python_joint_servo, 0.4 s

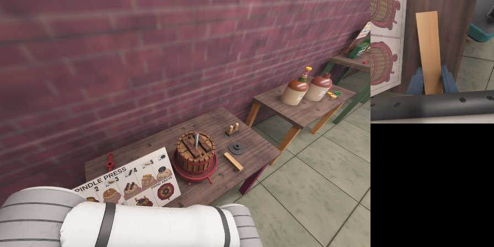R joints -87 51 113 -13 23 153, 103 447 22, 8 -11 -99, -81 -59 0, 30. Torso joints 537. Base. Camera 5 138 833, 72 -11 -69, -15 -99 0
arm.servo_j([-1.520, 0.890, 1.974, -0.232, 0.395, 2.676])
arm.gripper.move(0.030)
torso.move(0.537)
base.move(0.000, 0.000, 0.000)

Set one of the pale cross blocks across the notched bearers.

arm.servo_j([-1.506, 0.790, 2.025, -0.209, 0.443, 2.646])
arm.gripper.move(0.000)
base.move(0.000, 0.000, -0.001)
